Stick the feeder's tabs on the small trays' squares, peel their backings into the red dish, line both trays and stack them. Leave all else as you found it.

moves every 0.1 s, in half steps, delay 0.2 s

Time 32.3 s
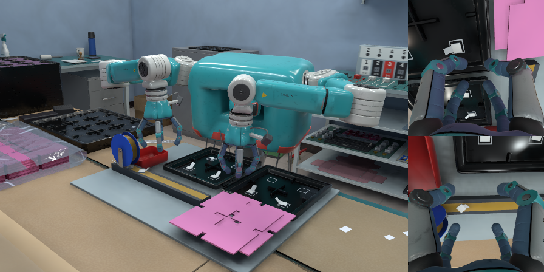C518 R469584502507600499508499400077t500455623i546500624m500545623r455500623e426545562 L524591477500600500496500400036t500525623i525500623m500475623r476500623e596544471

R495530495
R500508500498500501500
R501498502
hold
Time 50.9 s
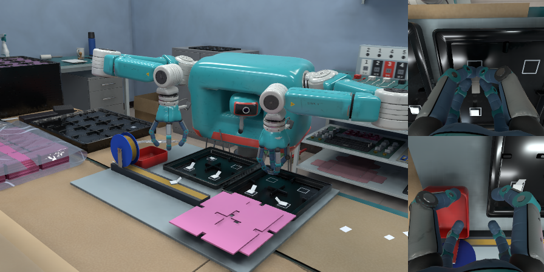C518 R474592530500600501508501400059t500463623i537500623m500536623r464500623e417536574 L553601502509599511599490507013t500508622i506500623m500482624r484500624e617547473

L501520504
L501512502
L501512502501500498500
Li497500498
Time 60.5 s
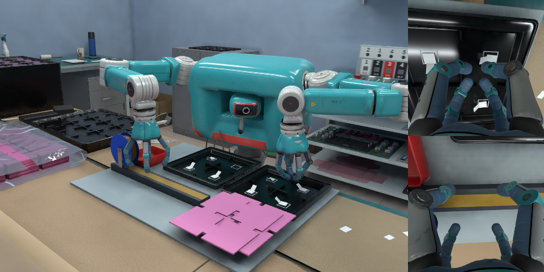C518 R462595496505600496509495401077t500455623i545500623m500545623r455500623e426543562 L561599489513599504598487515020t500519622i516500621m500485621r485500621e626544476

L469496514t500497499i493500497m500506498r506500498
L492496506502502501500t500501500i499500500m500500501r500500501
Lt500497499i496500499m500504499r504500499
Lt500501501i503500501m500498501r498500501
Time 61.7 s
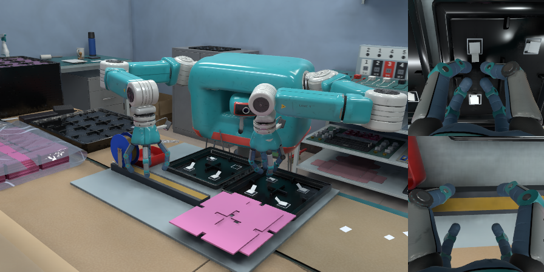C518 R462600495505600496509495401077t500455623i545500623m500545623r455500623e426544562 L546598494514598516598485508022t500518623i518500623m500483623r482500623e610547472

R500506500t500512500i488500500m500488500r512500500
Rt500501500i499500500r508500500
R498500499t500512497i484500496m500485496r514500496
Rt500524492i467500488m500470488r530500488
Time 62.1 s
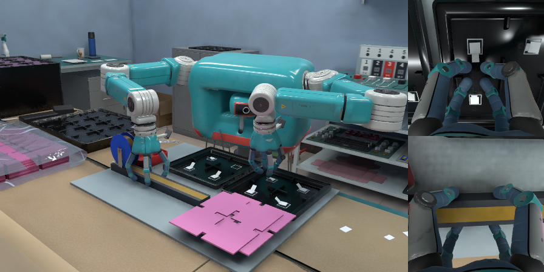C518 R462605495505600495509495401063t500461624i539500623m500537623r463500623e426547562 L546598494514598516598485508022t500518623i518500623m500483623r482500623e610548472

R498500499500500500500t500533486i456500478m500460479r539500479
Ri458500479r538500480
Rr537500481
hold
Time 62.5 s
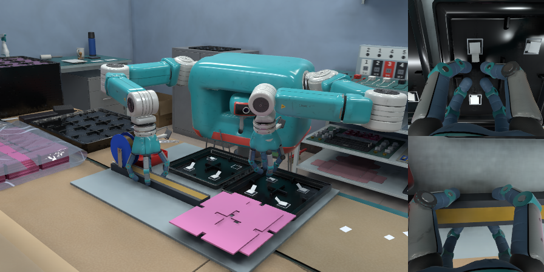C518 R462606495506600495509495401058t500462623i537500622m500534622r466500622e426547562 L546598494514598516598485508022t500518623i518500623m500483623r482500623e610548472

R496490499497500497500
R494480500493500494500
R491466487489500489500
R489448466483500481500
R496440439477500477500
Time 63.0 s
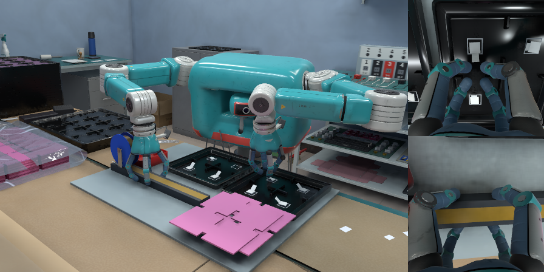C518 R462605495508600494508493401058t500463623i537500623m500534622r466500622e425548563 L546598494514598516598485508022t500518623i518500623m500483623r482500623e610548472

R507436415477498477500
R521446402481498478500
R532456401484498483500
R539464419485500486500
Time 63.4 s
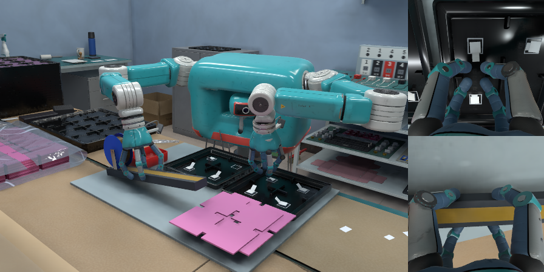C518 R461597483523596481506480402058t500463623i537500622m500534622r466500622e427548561 L546598494514598516598485508022t500518623i518500623m500483623r482500623e610547472

R545464442485500487500
R541466466485500486500
R529466479486500484500i459499480m501462480r537499481
R515466490484500483500e485504508
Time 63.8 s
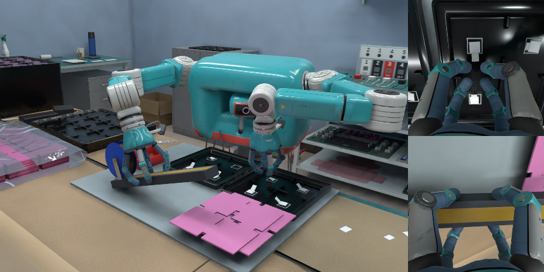C518 R469591464534590471503469405058t500463623i537500622m500534622r466500622e440549551 L546598494514598516598485508022t500518623i518500623m500483623r482500623e610547472

R509464498483500481500i459499480m501462480r537499481e473510515
R506464500483500481500i459499480m501462480r537499481e473510515
R509468496486500484500i459499480m501462480r538499481e484510512
R514474494489500487500i459499480m501462480r537499481e495508503
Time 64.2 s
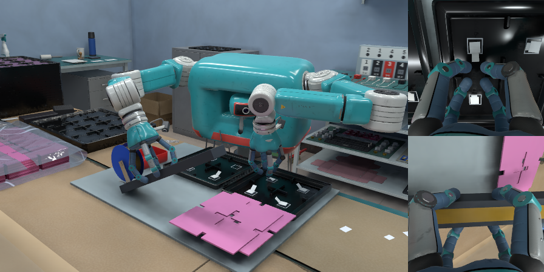C518 R474586460546580462498458409058t500463623i537500622m500534622r466500622e439551552 L546598494514598516598485508022t500518623i518500623m500483623r482500623e610548472

R517480490492500492500i459499480m502462481r537499481e504506499
R519480491493500494500i459499480m502462480r537499481e510502494
R522480494495500495500i459498480m502462480r537498481e508496494
R529478506498500499500i459498480m502462480r537498481
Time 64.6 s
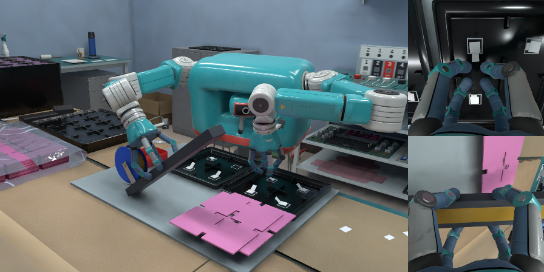C518 R477582458553572455493451413058t500463623i537500622m500534622r466500622e437553554 L546598494514598516598484508022t500518623i518500623m500483623r482500623e610548472

R539478523505500505500i459498480m502462481r537498481
R537482546511500513500i459498480m502462481r537498481
R523494567516500519500i459498480m502462481r537498481
R494508575518500524500i459498480m502462480r537498481
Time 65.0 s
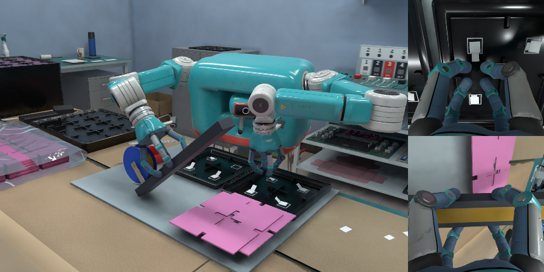C518 R483580459554571455493450414058t500463623i537500622m500534622r466500622e437552553 L546598494514598516598484508022t500518623i518500623m500483623r482500623e610548472

R463520573522500527500i459498480m502462480r537498481
R443530565526500528500i459498480m502462481r537498481e473480524
R433536560525500530500i459498480m502462481r537498481e478482519
R433540560525500530500i459498480m502462480r537498481e478488521
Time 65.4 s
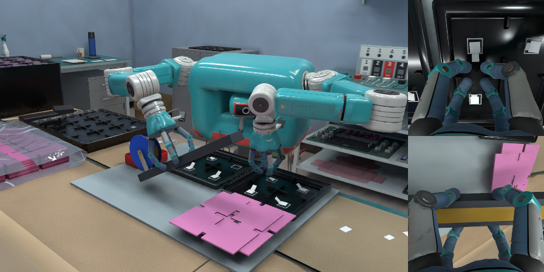C518 R483584473542584465500461408058t500463623i537500622m500534622r466500622e431548558 L546598494514598516598485508022t500518623i518500623m500483623r482500623e610548472

R437544562525500530500i459498480m502462480r537498481e484492514
R447542556524500527500i459498480m502462480r537498481e489494511
R463534550520500524500i459498480m502462481r537498481e495498505
R481530538517500519500i459498480m502462480r537498481e500500500
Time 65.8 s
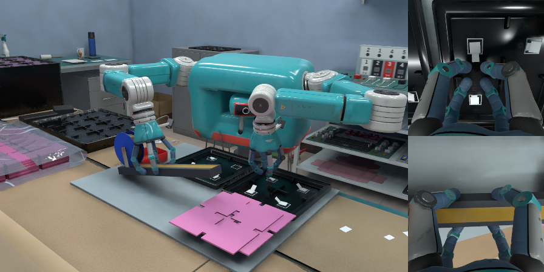C518 R468596486522596481506480402058t500463623i537500622m500534622r466500622e426547562 L546598494514598516598484508022t500518623i518500623m500483623r482500623e610548472

R492520521512500516500i459498480m502462480r537498481e508498492
R499506510509500511500i459498479m502462480r537498481e511498491
R502496507i459498480m502462480r537498481e508498492
Ri459498479m502462480r537498481e503496497
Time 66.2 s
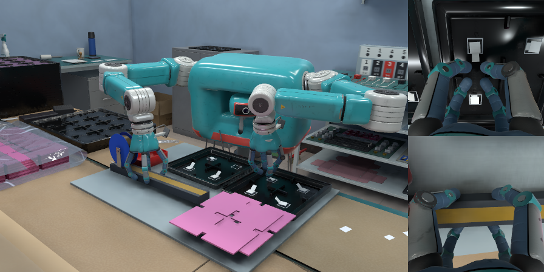C518 R462605494508599493508493401058t500463623i537500622m500534622r466500622e425547563 L546598494514598516598484508022t500518623i518500623m500483623r482500623e610548472

R501490502i459498479m502462480r537498481
Ri459498479m503462480r537498481
R501498502t500516495i477499493m502479493r521499493
Rt500501500i499500500m500499500r501500500
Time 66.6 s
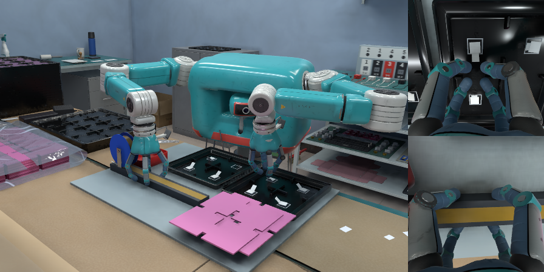C518 R462606495506600495508495400058t500463623i537500622m500534622r466500622e426547562 L546598494514598516598485508022t500518623i518500623m500483623r482500623e610548472

Rt500499500i501500500m500501500r499500500
R501498502500500500500t500498500i502500500m500502500r498500500
Rt500497500i503500500m500503500r497500500
Rt500497500m500503500r497500500
Ri503500500
Rm500502500r498500500
Rt500501500i501500500m500501500r499500500
